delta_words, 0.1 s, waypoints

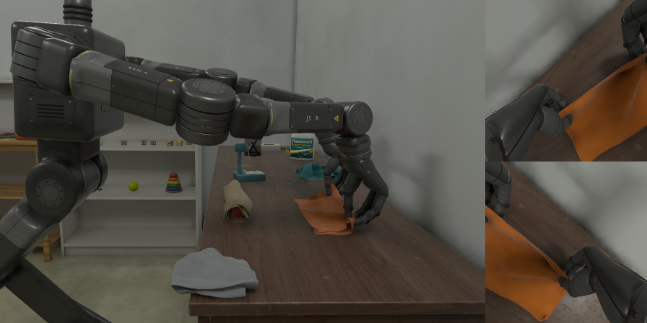R 246 275 828, -34 94 2, 93 34 11, 0, tips 17 40 123, 21 55 125, 4 54 125, -13 49 122, -27 51 109. L 243 275 1025, -34 94 -4, -94 -34 7, 0, tips 16 -41 122, 21 -56 125, 4 -55 124, -12 -52 121, -28 -54 109. Base. Camera 1108, 0 18 98, 100 -1 0

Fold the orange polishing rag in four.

R down 2 near 1 tipaway 0 open 1t500517493i499489496m500496498r500500500l500500500 L right 1 tipright 1t501486494i499509497m500503499r500500500l500499500 B500500500
